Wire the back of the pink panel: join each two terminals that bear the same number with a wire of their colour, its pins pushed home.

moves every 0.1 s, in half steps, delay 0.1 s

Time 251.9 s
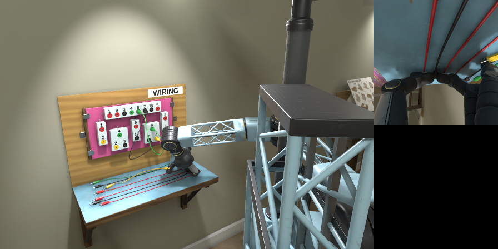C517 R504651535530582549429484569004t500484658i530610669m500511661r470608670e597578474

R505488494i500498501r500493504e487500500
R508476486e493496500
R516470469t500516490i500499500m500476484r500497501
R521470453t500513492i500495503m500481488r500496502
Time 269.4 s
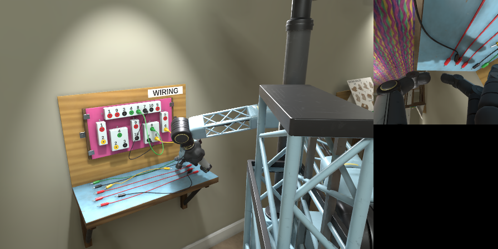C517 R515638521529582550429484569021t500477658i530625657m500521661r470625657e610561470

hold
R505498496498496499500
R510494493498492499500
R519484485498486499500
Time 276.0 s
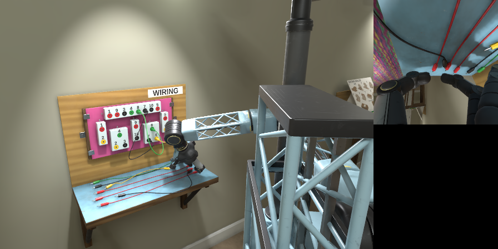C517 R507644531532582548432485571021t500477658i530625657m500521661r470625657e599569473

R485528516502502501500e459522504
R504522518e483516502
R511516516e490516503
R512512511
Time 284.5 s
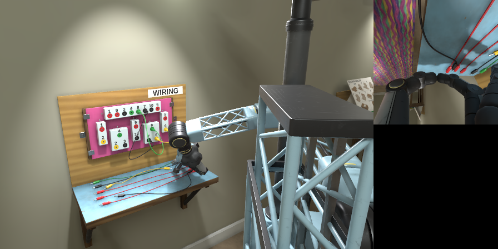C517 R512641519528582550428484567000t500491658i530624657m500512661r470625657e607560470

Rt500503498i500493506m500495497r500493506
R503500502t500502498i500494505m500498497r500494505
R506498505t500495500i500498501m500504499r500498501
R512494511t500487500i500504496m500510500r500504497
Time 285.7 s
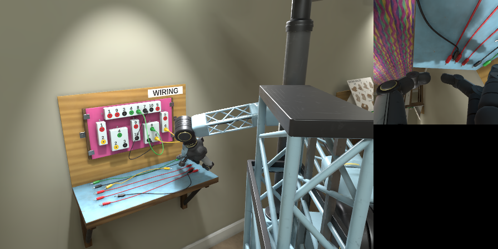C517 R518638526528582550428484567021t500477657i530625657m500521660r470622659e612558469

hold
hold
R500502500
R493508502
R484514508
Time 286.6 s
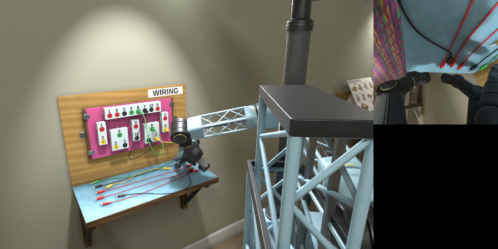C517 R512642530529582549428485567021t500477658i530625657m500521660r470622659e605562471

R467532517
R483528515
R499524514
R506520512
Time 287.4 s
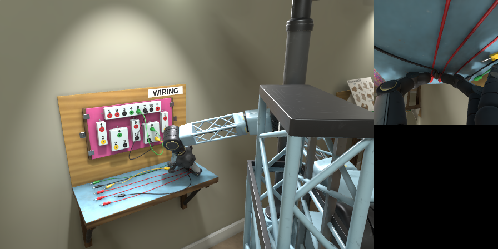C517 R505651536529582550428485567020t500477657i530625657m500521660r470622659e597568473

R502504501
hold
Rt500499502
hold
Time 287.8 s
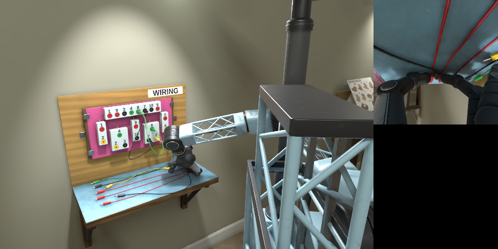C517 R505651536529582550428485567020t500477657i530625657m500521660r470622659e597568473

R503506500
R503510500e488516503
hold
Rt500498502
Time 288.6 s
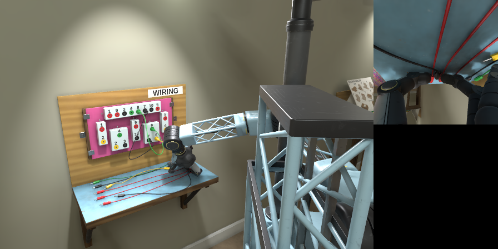C517 R505651536529582550428485567019t500478657i530625657m500521660r470622659e597569473

Rm500495500
Rt500503501m500495500
Rt500498501m500495500
Rt500501500m500496498
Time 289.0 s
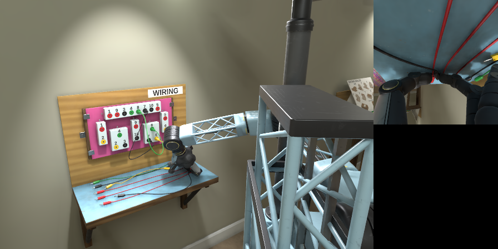C517 R506651536529582550428485567013t500481657i530625657m500517660r470621660e597569473

R502508501t500502499i500498502m500495497r500501499
Rt500503500i500496503m500495497r500499500
Rt500503500i500495504m500495498r500499501
Rm500497499r500499500
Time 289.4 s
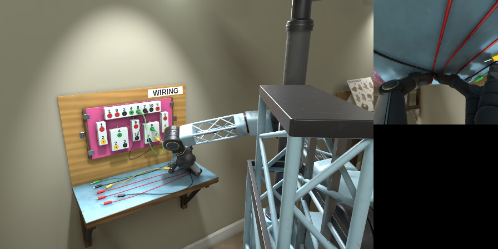C517 R506651536529582550428485567007t500482656i530621660m500513658r470618663e597569473

Rt500501501i500495504m500498500r500502498
Rt500502501m500497500
Rt500502500i500496503m500496499r500497502
Rt500503500i500497502m500495498r500495504
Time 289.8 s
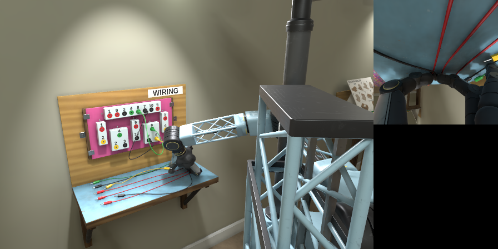C517 R505651536529582550428484567006t500483656i530616664m500512659r470619662e597569473

Rt500504499i500497502m500494497
R503504500m500493497r500496503
R503500500i500498502m500492497
R504490495t500505499i500497502m500491496r500497502
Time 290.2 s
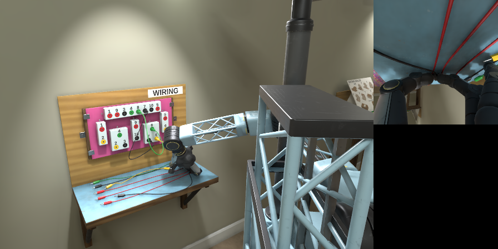C517 R505651536528582550428484567006t500483656i530614665m500512659r470613666e597569473

R507478488
R515470471t500507497m500489494r500497502
R524470455i500495503r500494503e516480495
R532474441i500492505r500492505e522480494
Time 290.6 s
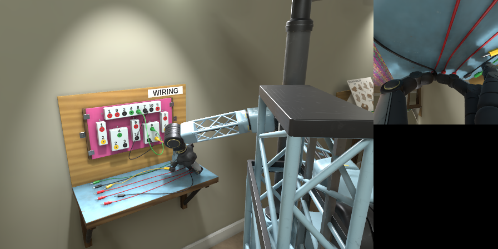C517 R507647532528582550428484567005t500483658i530611668m500511659r470611668e599566472

R531478436t500509495i500492505m500487493r500492505e522482494
R527484445i500492505m500486493r500492505e512482494
R520492460t500510495m500485492e502490497
R511496478t500511494i500497501m500484491r500498501e493496500
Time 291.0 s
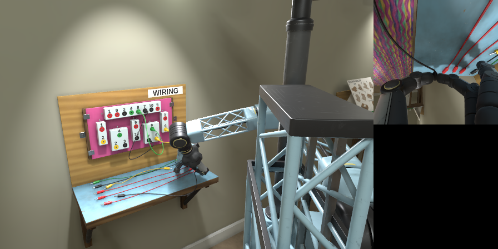C517 R513642521528582550427484567004t500483658i530602673m500511660r470601674e607561470

Rt500512494i500500499m500483490e486502502
Rt500510495i500499500m500486492r500499500
Rt500508495i500496502m500488493r500497501
Rt500508495r500497501
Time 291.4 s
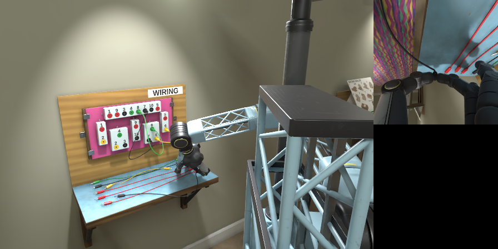C517 R513642519528582550428484567004t500484659i530599674m500511660r470599675e608560470

Rr500497501
hold
hold
hold
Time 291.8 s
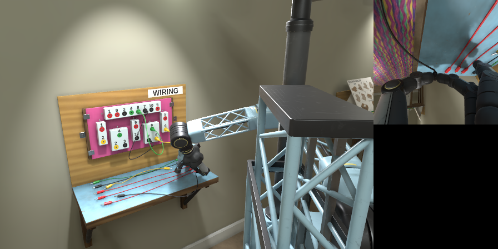C517 R513642519528582550428484567004t500484659i530596676m500511660r470595676e608560470

hold
hold
R504500498500498500500
R506496495500496500500
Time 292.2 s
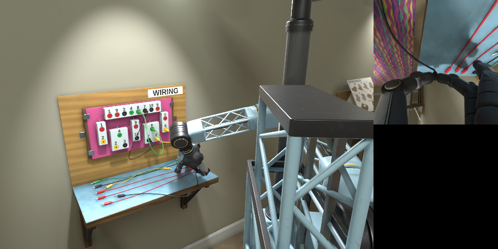C517 R513642519528582550428484567004t500484659i530596676m500511660r470595676e608560470

R511492488500494503500
R519482479501488506500
R527472471500482507500e550486488
R532458464500474510500t500509495i500499500m500487492e569478479
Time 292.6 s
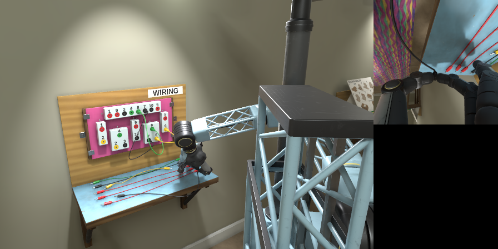C517 R516639517523582552424482562004t500484659i530596676m500511660r470595676e612558469

R533448460500470513500t500510494m500484491e583478473
R529436459500466513500t500512493m500482489e585476467
R519428462499464514500t500514492m500480487e579480465
R506420469499464514500t500515491m500478485e567486468
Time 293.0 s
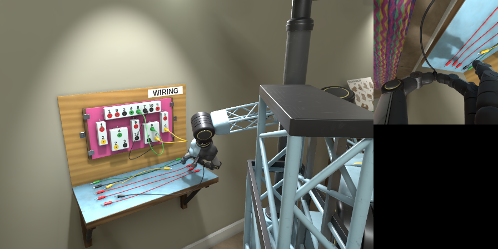C517 R521628509505583555414476544004t500484659i530594676m500511660r470595676e631553462

R494414475499464514500t500516489m500475483e553490473
R478410483499464514500e535494481
R466408489499464514500r500499500e520500490
R454408498499464514500e503508502
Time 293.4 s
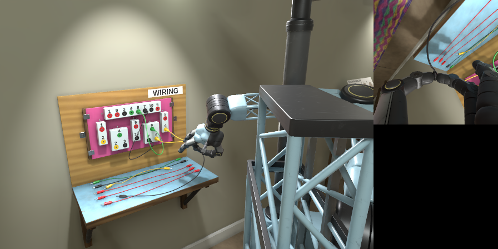C517 R517610504483583554408467521004t500484659i530594676m500511660r470595676e646551455

R444412505499462514500e487516513
R435416513499464514500e470518523
R429422521501464516500e458520528
R423428529501464516500e449526534
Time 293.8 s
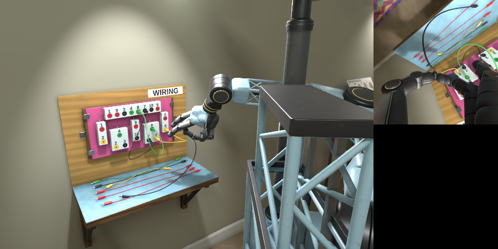C517 R505592505462580546409459498004t500484659i530594676m500511660r470594676e647553455

R421436535501464516500e437534540
R419446544501464516500e427540543
R418452551501464516500e419542544
R424462557501468516500e412544543
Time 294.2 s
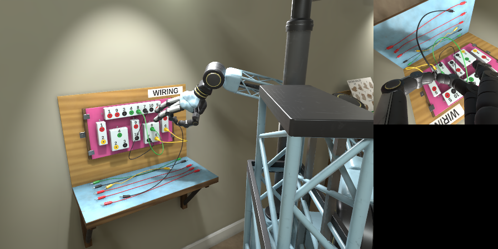C517 R488579513444576533417450475004t500484659i530594676m500511660r470594676e638560462

R427472560502472514500e407540540
R437482560502478511500e410532532
R446488557501484508500e416520524
R462494547501492506500e428514518
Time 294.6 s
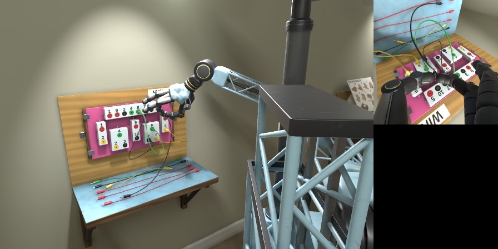C517 R473573525433571521427444461004t500484659i530594676m500511660r470594676e623568469

R475498536502496504500
R486500525
R493500515t500514491i500499501m500480487r500499501
Rt500510493i500496502m500485491r500496502
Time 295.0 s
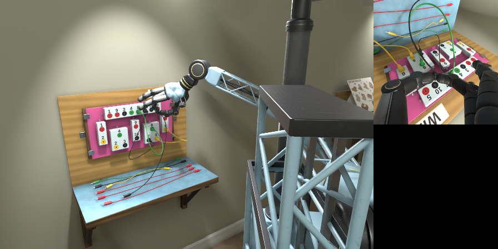C517 R468573532431570519430442458004t500484659i530594676m500511660r470594676e614570471

Rt500508494i500497501m500488493r500497502
Ri500499500r500499500
Ri500502499r500502499
hold
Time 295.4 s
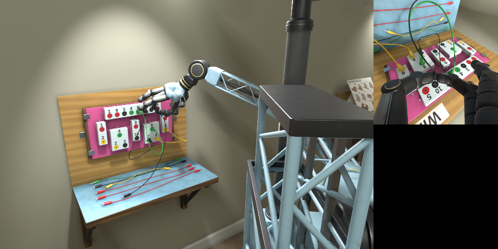C517 R467573532431570520430442458004t500484659i530592677m500511660r470591677e613570471

R501500498
R498500506
R496500512
R493500520
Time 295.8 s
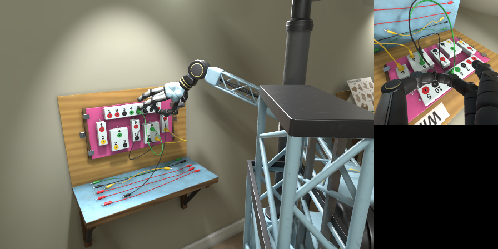C517 R467573533431570520430442458004t500484659i530593677m500511660r470593677e613570471

R490498523500498500500
R490498523
R493500520e461504505
R492502514502500501500
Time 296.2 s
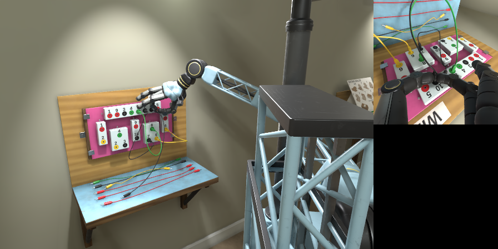C517 R465572538431570519430442457004t500484659i530593677m500511660r470593677e608569472

R489504512
R492504511
R494504508
R495504506
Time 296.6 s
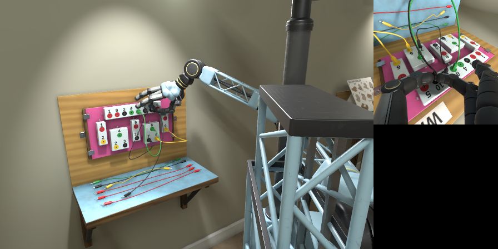C517 R463573540431570519430442457004t500483659i530593677m500511660r470593677e605570473

R498504506t500509494i500501500m500487492r500501500
Rt500511493m500485491
Rt500513492m500482489r500501500
R502502501t500514491m500480487
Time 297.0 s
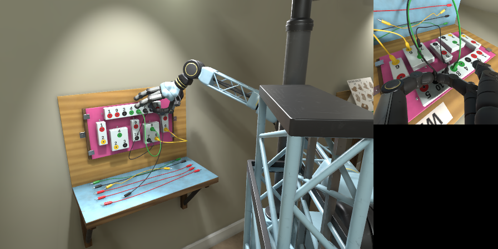C517 R462573541431569519430442457004t500483659i530595676m500511660r470594676e604570473

Rt500515490m500478486
R503502500t500517489m500476484
R505502494
R508502489
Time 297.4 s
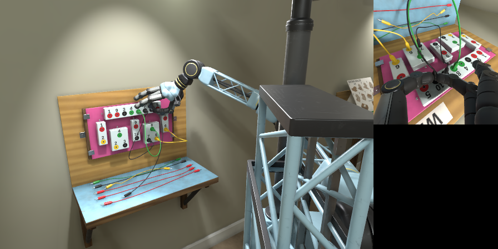C517 R462573541431569519430442457004t500484659i530595677m500511660r470595676e604570473

R510504490t500515489m500478485r500499500
R511504496t500515490i500499500m500479486
R505504504t500511492i500497501m500484490r500497501
R500502507t500508494m500488493
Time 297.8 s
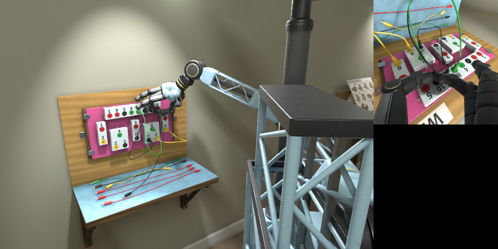C517 R463574540431569519430442457004t500484659i530594677m500511660r470594677e606570472

R497500508i500499500r500499500
R497502508t500510493i500501500m500486492r500501500
Rt500508496m500490495
R500500500t500507497i500502499m500491495r500502499
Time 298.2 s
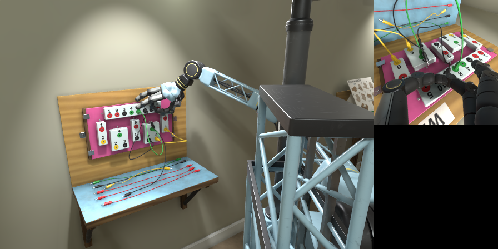C517 R462574542431569519430442457000t500487656i530593677m500506657r470593677e605570473

Rt500508496m500488494
Rt500510495m500485492
Rt500512494m500483490
Rt500513492m500481487
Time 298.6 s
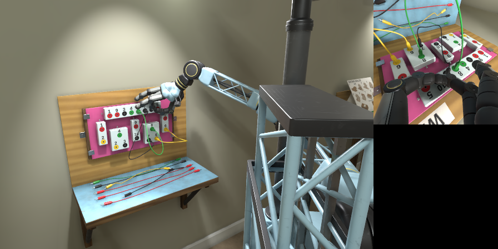C517 R462574542431569519430442457000t500488656i530594676m500505658r470594676e604570473

Ri500499501m500481487r500499501
Rt500509494i500503499m500485490r500503499
Rt500499498i500514493m500499497r500515492
Rt500489501i500522488m500514502r500522487
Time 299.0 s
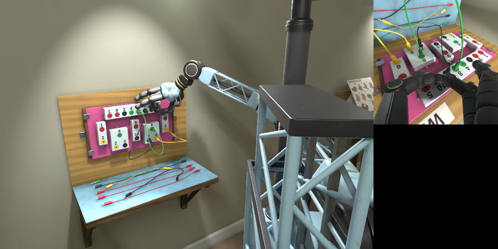C517 R462574542431569519430442457000t500488657i530596676m500506658r470596676e604570473

Rt500486502i500516490m500518503r500526483
Rt500488502i500515489r500518487
Rt500493501i500506495
Rt500498500i500508493m500502500
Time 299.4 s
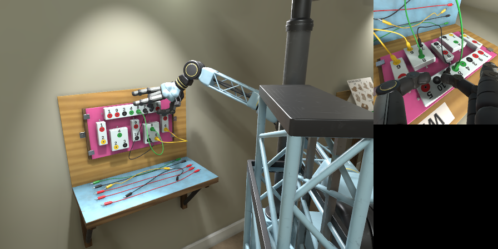C517 R462574542431569519430442457022t500476658i530615665m500522660r470623659e604570473

Ri500506495
R504502495e483506502
R504502491t500501500m500499500e482506504
R504504485i500505496
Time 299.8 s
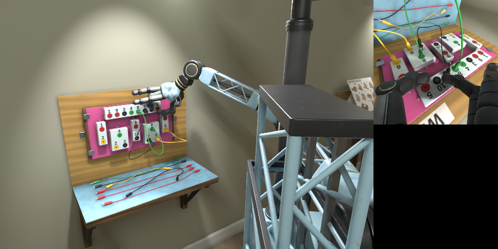C517 R462574541431569519430442457024t500475658i530619662m500523660r470624657e604570473

R503504482i500505496
R502504481t500501500m500499500
R502504484
R503504490i500502498
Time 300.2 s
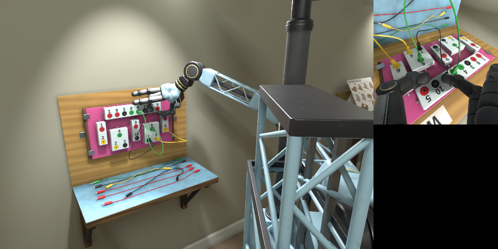C517 R462575538431569519430442457022t500476657i530623659m500522660r470624657e606571473

hold
hold
hold
Rt500498500i500503497m500503500
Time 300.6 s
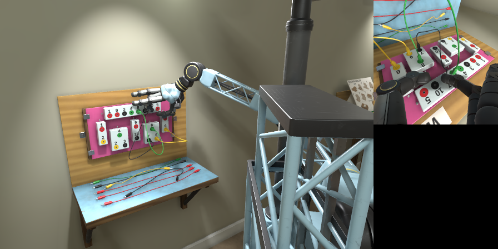C517 R462575537431569519430442457022t500476658i530623659m500521660r470624657e607571472

Rt500496500m500504500
R504500498
hold
hold
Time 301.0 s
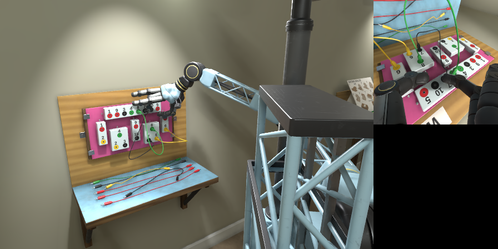C517 R463575537431569519430442457028t500473658i530622659m500525660r470624657e607571472

R505498496
R509496494
R518492489
R529490482e508498499
R540486470501496498500e524500495
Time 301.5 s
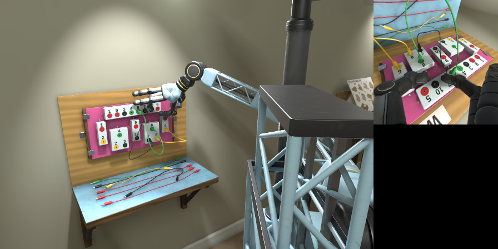C517 R464574536431569519430442457029t500472658i530622659m500525660r470624657e609570472

R547486458503494500500e531500496
R545490441506488499500e538500493
R539500426507484498500e538508493
R524512413511476496500e525512497
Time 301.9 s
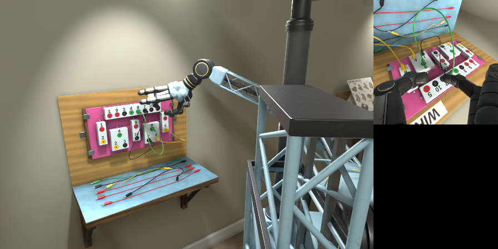C517 R472572528430569518432444453029t500472658i530622659m500525660r470624657e619571470

R510522402514470495500e516518499
R492534398515466494500e500518503
R481544400515466494500e484524508
R470554404515464494500e470530513
